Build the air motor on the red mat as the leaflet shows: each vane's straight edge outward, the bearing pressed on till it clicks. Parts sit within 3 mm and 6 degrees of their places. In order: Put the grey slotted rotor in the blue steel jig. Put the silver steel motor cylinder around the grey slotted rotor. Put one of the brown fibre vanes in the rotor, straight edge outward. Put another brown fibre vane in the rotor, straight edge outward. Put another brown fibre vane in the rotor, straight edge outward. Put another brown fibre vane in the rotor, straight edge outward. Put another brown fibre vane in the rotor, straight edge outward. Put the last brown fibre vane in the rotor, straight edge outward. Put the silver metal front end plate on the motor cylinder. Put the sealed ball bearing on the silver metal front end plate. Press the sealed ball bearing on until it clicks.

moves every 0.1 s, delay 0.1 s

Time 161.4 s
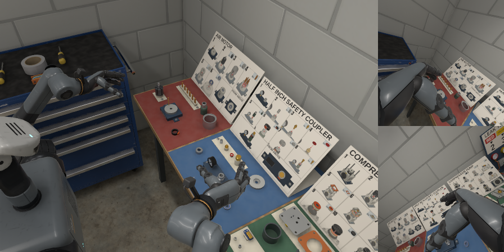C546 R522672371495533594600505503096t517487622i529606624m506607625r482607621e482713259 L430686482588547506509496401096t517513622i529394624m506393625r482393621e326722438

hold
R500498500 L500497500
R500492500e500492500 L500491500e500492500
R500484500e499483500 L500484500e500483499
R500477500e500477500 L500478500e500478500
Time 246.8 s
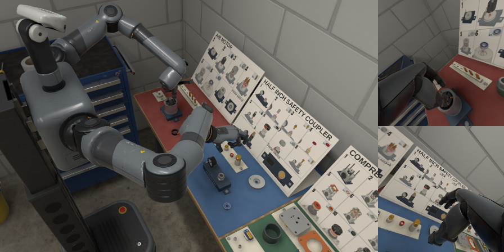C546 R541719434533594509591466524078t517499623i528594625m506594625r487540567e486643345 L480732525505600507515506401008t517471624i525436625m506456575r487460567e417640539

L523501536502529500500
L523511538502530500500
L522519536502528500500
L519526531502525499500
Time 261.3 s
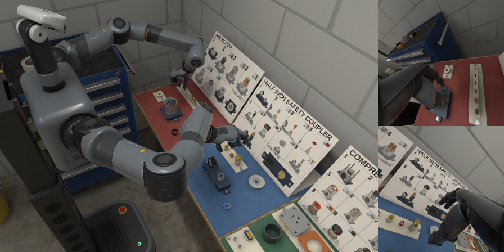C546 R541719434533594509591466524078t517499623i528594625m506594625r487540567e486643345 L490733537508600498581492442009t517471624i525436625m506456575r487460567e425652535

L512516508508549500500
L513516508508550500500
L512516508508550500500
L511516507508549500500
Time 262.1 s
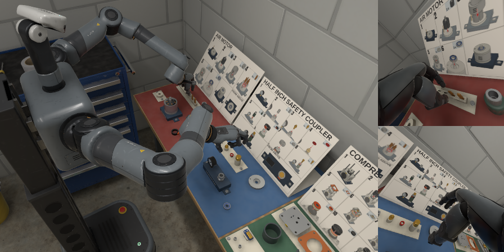C546 R541719434533594509591466524078t517499623i528594625m506594625r487540567e486643345 L500747543512599506457510410009t517471624i525436625m506456575r487460567e416647541

L502517502503516501500
L501514500501508500500
L500510500
L500505501
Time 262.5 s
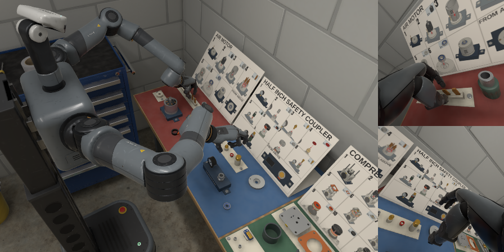C546 R541719434533594509591466524078t517499623i528594625m506594625r487540567e486643345 L501753544512599506444512418009t517471624i525436625m506456575r487460567e416649541

hold
L500501500
hold
hold
hold
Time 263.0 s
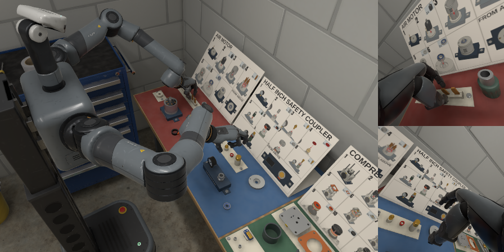C546 R541719434533594509591466524078t517499623i528594625m506594625r487540567e486643345 L501753544512599506444512418009t517471624i525436625m506456575r487460567e417649541

Lt500492499i500505498
hold
Lt500492499i500505498
Lt501492499i500505498
Lt501492498i500505498
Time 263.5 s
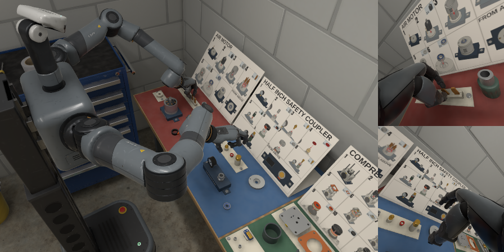C546 R541719434533594509591466524078t517499623i528594625m506594625r487540567e486643345 L501753544512599506444512418000t517463623i525442622m506456575r487460567e417649541

Lt501492498i499505498
Lt501491497i499505498
Lt502491497
Lt502490497
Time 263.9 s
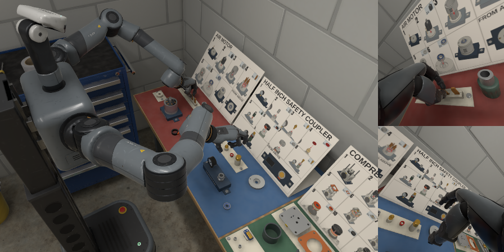C546 R541719434533594509591466524078t517499623i528594625m506594625r487540567e486643345 L501753544512599506444512418000t517458622i524444622m506456575r487460567e417649541

Lt503490496
hold
Lt503490496
hold
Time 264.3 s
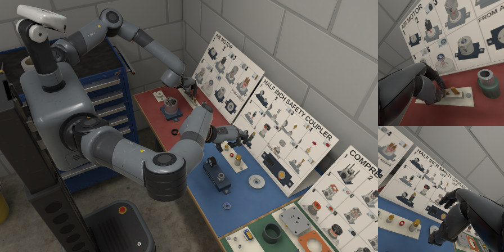C546 R541719434533594509591466524078t517499623i528594625m506594625r487540567e486643345 L501753544512599506444512418000t518456621i525443622m506456575r487460567e417649541

L499498500
L499495500500499500500
L498488499500494500500
L496482497498487500500
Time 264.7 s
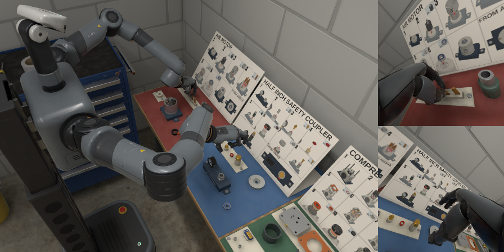C546 R541719434533594509591466524078t517499623i528594625m506594625r487540567e486643345 L501752544512599506445512417000t518456621i525442622m506456575r487460567e416648541

L494475495496477500500
L491470493494467500500
L488467492494459500500
L487468491494454501500
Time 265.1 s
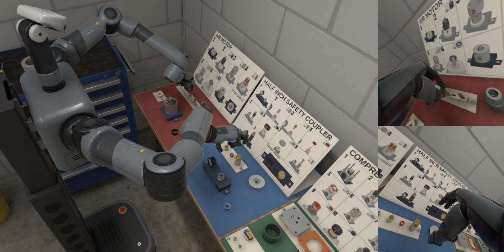C546 R541719434533594509591466524078t517499623i528594625m506594625r487540567e486643345 L497740542510599504482506402000t518456621i525442622m506456575r487460567e418644539

L486473491494452502500
L486479491494451503500
L486487491495451503500
L487494491496452503500
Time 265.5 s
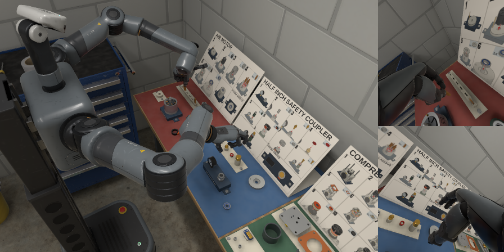C546 R541719434533594509591466524078t517499623i528594625m506594625r487540567e486643345 L492729538504600501551499414000t518456621i525442622m506456575r487460567e424647535

L486498491496451503500
L486499491497451504500e511516491
L486499492498452504500e508513494
L486498492499451504500e502514500
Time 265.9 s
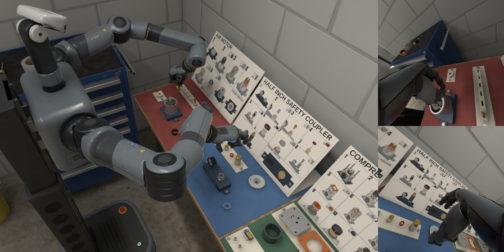C546 R541719434533594509591466524078t517499623i528594625m506594625r487540567e486643345 L485728535498600498595501469000t518456621i525442622m506456575r487460567e428653532

L486499492499451505500e497512504
L486500493499452505500e491511510
L487501493500454505500
L487503493501458505500
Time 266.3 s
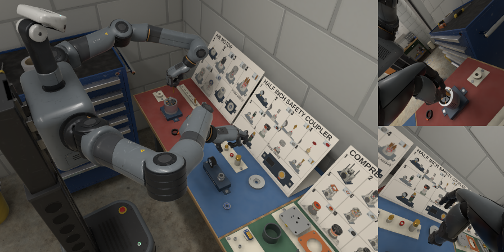C546 R541719434533594509591466524078t517499623i528594625m506594625r487540567e486643345 L480727531493600494591509539000t518456621i525442622m506456575r487460567e425658536

L489505494501466504500
L492508496500475503500
L495508498500484502500
L498507499500492501500
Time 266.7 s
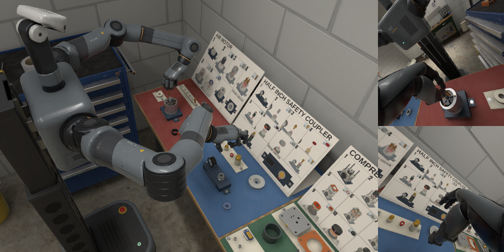C546 R541719434533594509591466524078t517499623i528594625m506594625r487540567e486643345 L475729529489599492564513576000t518456621i525442622m506456575r487460567e418661542

hold
L500501499
hold
hold
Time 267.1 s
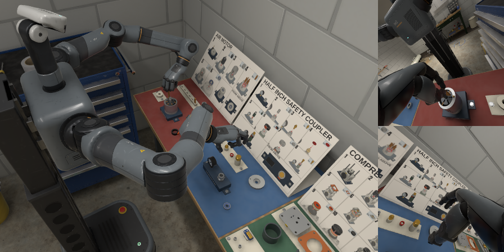C546 R541719434533594509591466524078t517499623i528594625m506594625r487540567e486643345 L475730529489599491561514578000t518456621i525442622m506456575r487460567e417661542

hold
L500502499
L500503498501501499500
L500505497503502499500
L500505497504502499500
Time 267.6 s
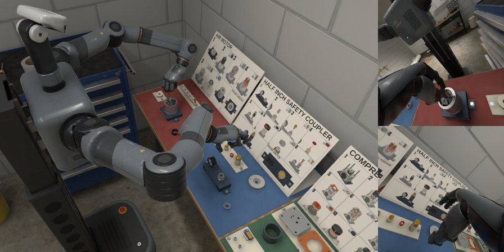C546 R541719434533594509591466524078t517499623i528594625m506594625r487540567e486643345 L475731528490599493561512578000t518456621i525442622m506456575r487460567e417661542

L500505498503502499500
L501503499
hold
hold
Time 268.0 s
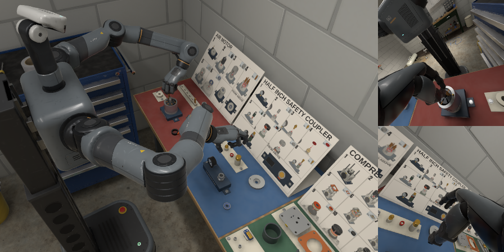C546 R541719434533594509591466524078t517499623i528594625m506594625r487540567e486643345 L476733527491599496563509577000t518456621i525442622m506456575r487460567e418661542

L499500500
hold
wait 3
L500500501499500500500
hold
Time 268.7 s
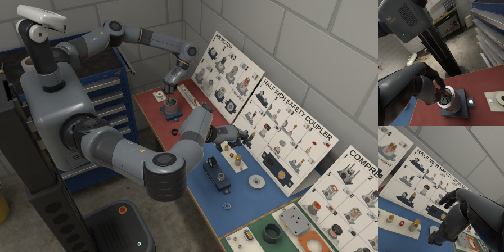C546 R541719434533594509591466524078t517499623i528594625m506594625r487540567e486643345 L476733527491599496563509577000t518456621i525442622m506456575r487460567e418661542

L499500501
L499501501
L500503500
L500503500
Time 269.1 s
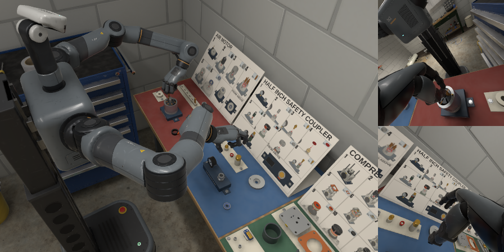C546 R541719434533594509591466524078t517499623i528594625m506594625r487540567e486643345 L475734528491599495563510577000t518456621i525442622m506456575r487460567e418662542

L500502500
hold
hold
hold
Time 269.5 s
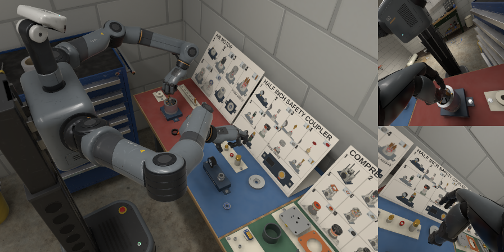C546 R541719434533594509591466524078t517499623i528594625m506594625r487540567e486643345 L475734528491599495563510577000t518456621i525442622m506456575r487460567e418662542

hold
L500501500
L500502500500501500500
L500503499
L500504500
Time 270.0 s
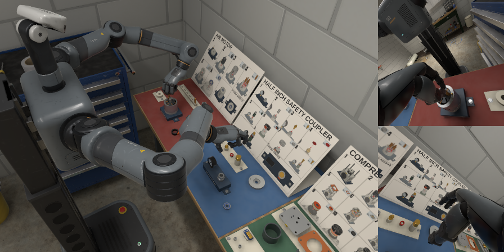C546 R541719434533594509591466524078t517499623i528594625m506594625r487540567e486643345 L476734528491599495564510576000t518456621i525442622m506456575r487460567e418662541

hold
hold
hold
hold
L499502501
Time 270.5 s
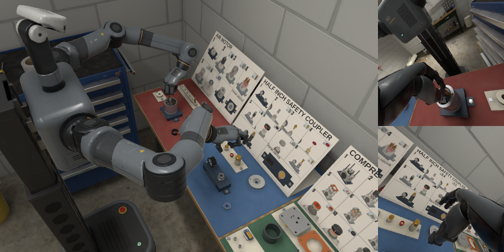C546 R541719434533594509591466524078t517499623i528594625m506594625r487540567e486643345 L476735527491599495564510576000t518455621i525442622m506456575r487460567e418662541

L499501500
L500500500
L500499500
hold
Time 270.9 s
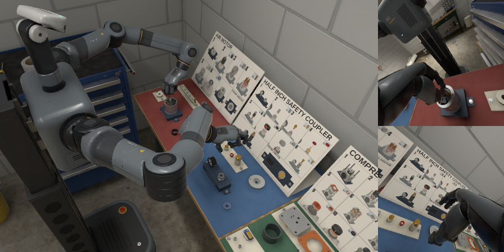C546 R541719434533594509591466524078t517499623i528594625m506594625r487540567e486643345 L475734527490599495564510576000t518455621i525442622m506456575r487460567e418662541

L500499500
hold
hold
hold
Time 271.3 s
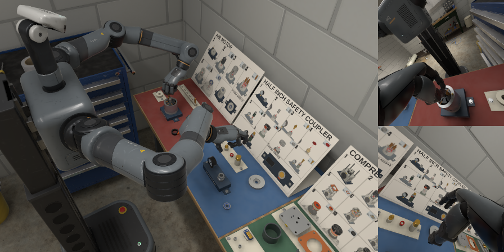C546 R541719434533594509591466524078t517499623i528594625m506594625r487540567e486643345 L476734527490599495564510576000t518455621i525442622m506456575r487460567e418662541

hold
L499500500
hold
L499500499
L500501499
L500502500
hold
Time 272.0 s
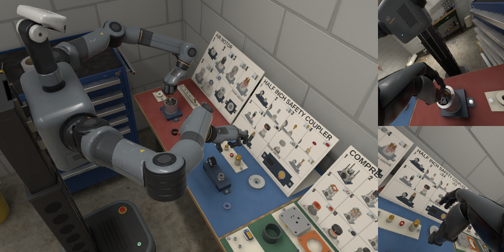C546 R541719434533594509591466524078t517499623i528594625m506594625r487540567e486643345 L475734527491599495564510576000t518455621i525442622m506456575r487460567e418662542

L499501500
hold
hold
L500500500
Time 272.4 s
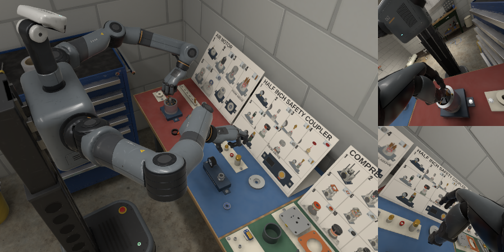C546 R541719434533594509591466524078t517499623i528594625m506594625r487540567e486643345 L475735527491599495564510576000t518455621i525442622m506456575r487460567e418662542

hold
hold
L500502500
L500505500
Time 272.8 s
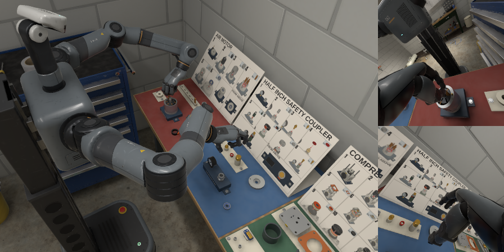C546 R541719434533594509591466524078t517499623i528594625m506594625r487540567e486643345 L475735527491599495564510576000t518455621i525442622m506456575r487460567e418662542

L500508500
L500510501
L499509501
L499507500
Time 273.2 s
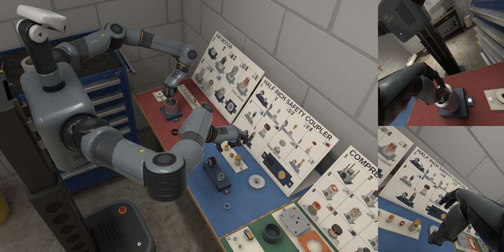C546 R541719434533594509591466524078t517499623i528594625m506594625r487540567e486643345 L475739527490599495564510576000t518456621i525442622m506456575r487460567e418664541

L499505499
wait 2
L499501499
hold
L499500500
hold
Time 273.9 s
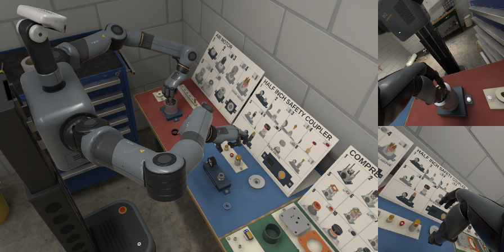C546 R541719434533594509591466524078t517499623i528594625m506594625r487540567e486643345 L475739527491599495564510576000t518456621i525442622m506456575r487460567e419665541

L499500499
hold
hold
Lt499505502i500501500
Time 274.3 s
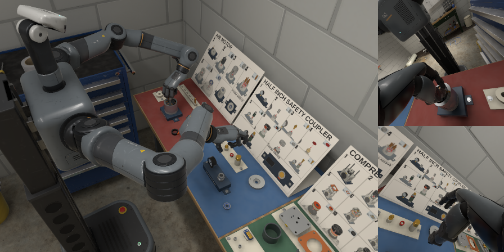C546 R541719434533594509591466524078t517499623i528594625m506594625r487540567e486643345 L475739527491599495564510576000t518456621i525442622m506456575r487460567e418664541

Lt499509503i500501500
Lt498511503i500500499
Li500499500
Lt500499500i500499500
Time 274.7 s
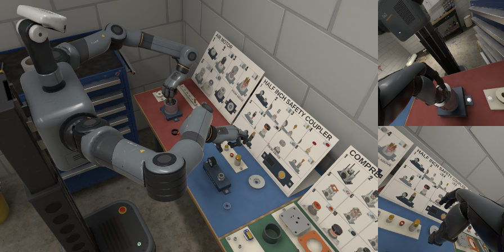C546 R541719434533594509591466524078t517499623i528594625m506594625r487540567e486643345 L475739527490599495564510576000t516465624i525443622m506456575r487460567e418665541

Lt501496499
Lt501495499
hold
hold
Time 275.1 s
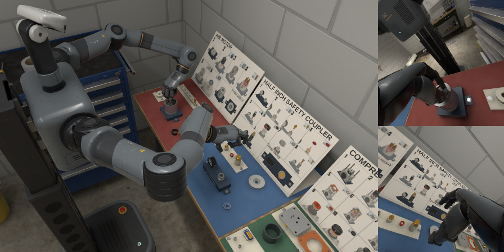C546 R541719434533594509591466524078t517499623i528594625m506594625r487540567e486643345 L475739527491599495564510576000t517462624i525442622m506456575r487460567e418665541

L500495500t500510500i501494503
L500490500
L501483500499502499500
L502478500499505499500
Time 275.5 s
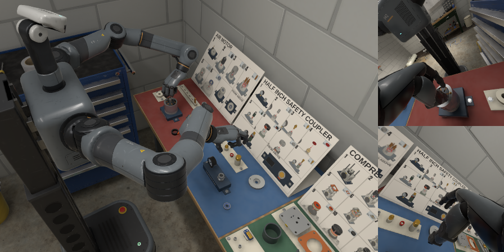C546 R541719434533594509591466524078t517499623i528594625m506594625r487540567e486643345 L475735527491599495565510576008t517471624i525436625m506456575r487460567e418662542

L504479502499514499500
L507484502499525498500
L512490503499536497500
L516496504500544497500
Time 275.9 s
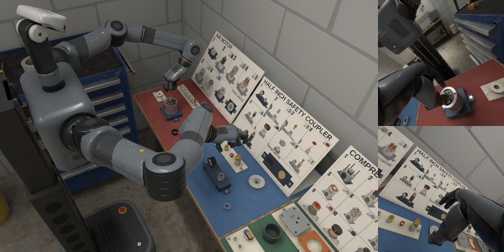C546 R541719434533594509591466524078t517499623i528594625m506594625r487540567e486643345 L478729529494600496587508548009t517472624i525436625m506456575r487460567e423658537

L517500505500548497500
L516501506501550497500
L516501506502550497500e509479487
L516502506502550497500e504478492
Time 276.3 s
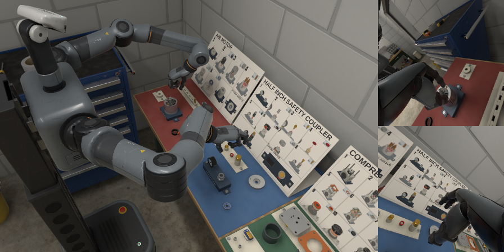C546 R541719434533594509591466524078t517499623i528594625m506594625r487540567e486643345 L486729531498600499598502478009t517472624i525436625m506456575r487460567e430652530

L516505506502550497500e499479497
L517508506503550498500
L517512506504550498500
L517516506505550498500
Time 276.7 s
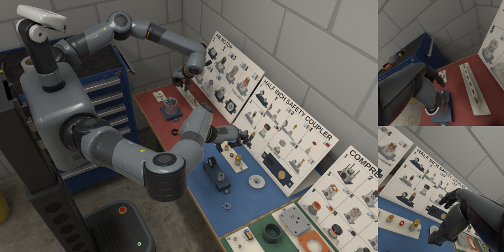C546 R541719434533594509591466524078t517499623i528594625m506594625r487540567e486643345 L493733533503600502557500418009t517472624i525436625m506456575r487460567e429645529

L516520506505550498500
L516522505505550499500
L515522506506549499500
L515522505506546499500
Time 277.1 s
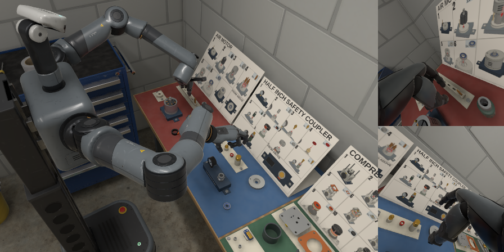C546 R541719434533594509591466524078t517499623i528594625m506594625r487540567e486643345 L500742536508600505486506401009t517472624i525436625m506456575r487460567e425642533

L512522503506538500500
L508521503504528500500
L505518502502517499500
L502514501501508499500
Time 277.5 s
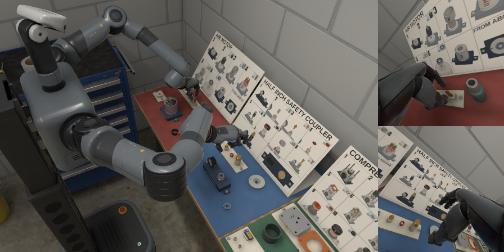C546 R541719434533594509591466524078t517499623i528594625m506594625r487540567e486643345 L504750537511599507446512417009t517472624i525436625m506456575r487460567e423644535

L500510500
L500506500
L500503500
hold
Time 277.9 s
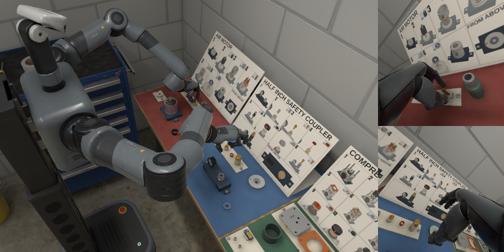C546 R541719434533594509591466524078t517499623i528594625m506594625r487540567e486643345 L504753537512599507444512418009t517472624i525436625m506456575r487460567e424646535

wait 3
L499500501
hold
L499501501
L499501501
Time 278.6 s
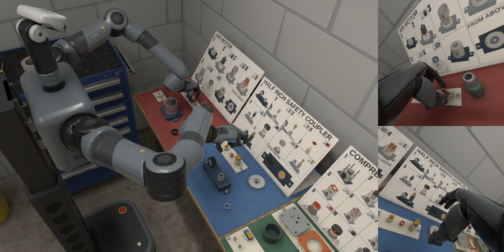C546 R541719434533594509591466524078t517499623i528594625m506594625r487540567e486643345 L504753538512599507444512418009t517472624i525436625m506456575r487460567e423646535

hold
hold
hold
Lt499494500i499505499
Lt500493499
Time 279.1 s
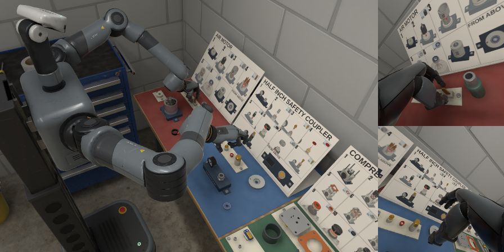C546 R541719434533594509591466524078t517499623i528594625m506594625r487540567e486643345 L504754538512599507444512418008t517471624i525437625m506456575r487460567e423646535

Lt500492499i500505498
Lt501491498i500505498
Lt501492499i500505498
Lt501493498i499505498
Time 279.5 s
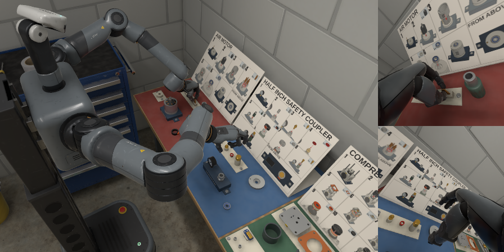C546 R541719434533594509591466524078t517499623i528594625m506594625r487540567e486643345 L504754538512599507444512418000t517460622i524444622m506456575r487460567e423646535

Lt502493498i500505498
Lt502491497
hold
hold
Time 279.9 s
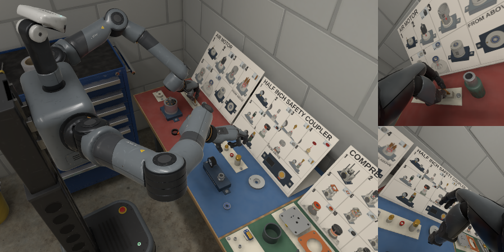C546 R541719434533594509591466524078t517499623i528594625m506594625r487540567e486643345 L504754538512599507444512418000t518458622i524444622m506456575r487460567e423646535

L500498500t502491497
L499494499500499500500
L497487498499495500500
L495479497498488500500
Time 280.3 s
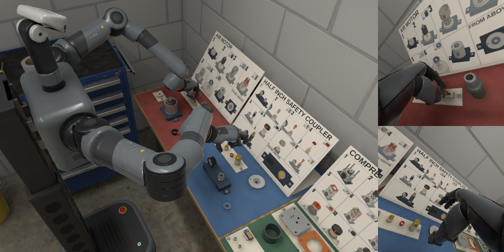C546 R541719434533594509591466524078t517499623i528594625m506594625r487540567e486643345 L503751537512599507447512416000t518457622i524443622m506456575r487460567e423644535

L491469495497478501500e500482494
L487463493497470502500e502482492
L485464491497464502500e505489491
L484469490497460502500e508495490
